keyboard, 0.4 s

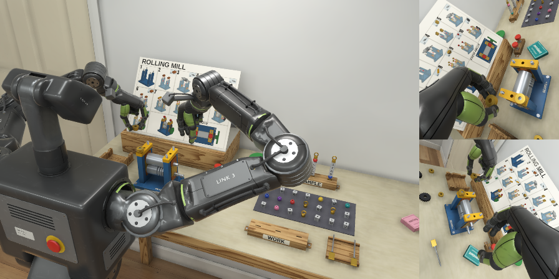R -55 545 948, 0 100 0, -41 0 91, 35, tips 15 22 124, 24 72 126, 6 71 126, -10 40 66, -21 39 60. L -245 601 1100, 0 100 0, -88 0 -47, 16, tips 15 -32 124, 23 -64 125, 7 -64 125, -10 -43 56, -22 -42 51. Base. Camera 821, 1 51 86, 100 -2 0

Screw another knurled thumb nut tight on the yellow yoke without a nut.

L> d86 f1 s25 e12 x15
